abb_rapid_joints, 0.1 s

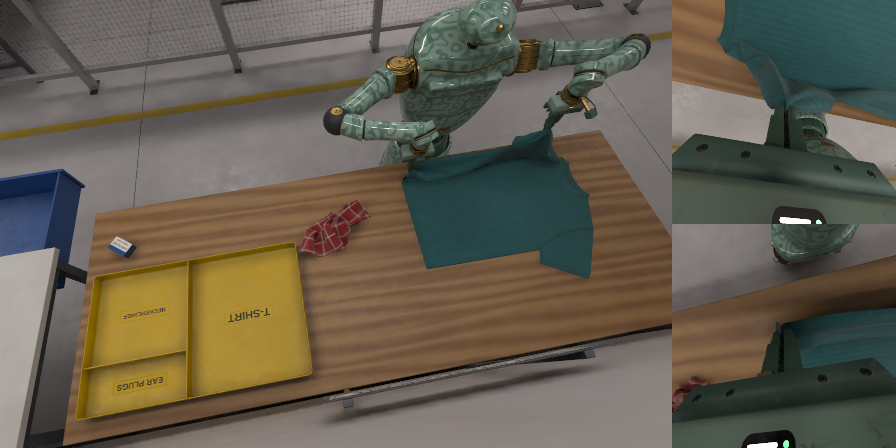R joints 109 60 -91 134 135 -111 110, 382 -227 73, -10 1 -99, 0 100 1, 4. L joints 139 62 -97 129 158 -120 110, 391 248 204, 0 0 -100, 1 -100 0, 3. Torso joints 191. Base. Camera 1069 -612 1137, -42 5 -91, 17 98 -3
T_ROB_R: MoveAbsJ [109.2,60.0,-91.4,134.3,134.5,-111.2,110.2], vmax, fine, tool0;
T_ROB_R: g_MoveTo 3.6;
T_ROB_L: MoveAbsJ [139.4,61.7,-97.0,129.2,158.2,-120.4,109.8], vmax, fine, tool0;
T_ROB_L: g_MoveTo 3.4;
Set_torso [191.1];
Set_base [0.0,0.0,0.0];

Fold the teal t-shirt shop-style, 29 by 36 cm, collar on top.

T_ROB_R: MoveAbsJ [109.3,59.9,-91.3,134.0,134.7,-111.4,109.9], vmax, fine, tool0;
T_ROB_R: g_MoveTo 0.0;
T_ROB_L: MoveAbsJ [139.2,61.7,-96.9,129.0,158.0,-120.4,109.6], vmax, fine, tool0;
T_ROB_L: g_MoveTo 0.0;
Set_base [-0.6,0.0,0.0];
